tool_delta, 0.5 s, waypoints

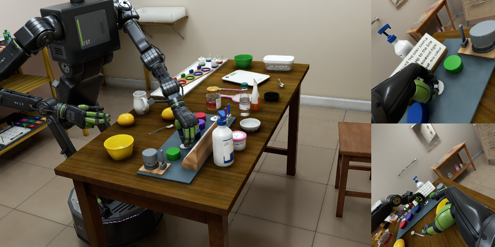R -371 602 1341, 88 26 39, 41 1 -91, 84, tips 15 -3 125, 23 95 127, 7 96 126, -10 40 66, -21 39 60. L -62 734 1298, -1 100 -7, -58 5 81, 3, tips 15 -36 123, 24 -56 125, 6 -50 124, -10 -40 60, -21 -40 55. Base. Camera 1514, -4 45 89, 100 9 0

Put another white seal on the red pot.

R500499500500500499499t500500500i501503498m500500500r500500500l500500500 L497505449499500500497t501490498i499509497m499503499r499498497l500499497 B500500500
